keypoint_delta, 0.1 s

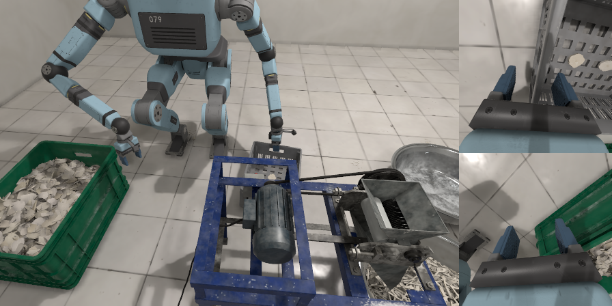R -476 841 866, 6 98 -17, -58 -10 -80, 66. L 288 1036 1175, 13 99 -4, -27 0 -96, 66. Camera 1195, -1 68 73, 100 1 0

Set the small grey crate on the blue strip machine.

R500500500 L501513498512501540490500463
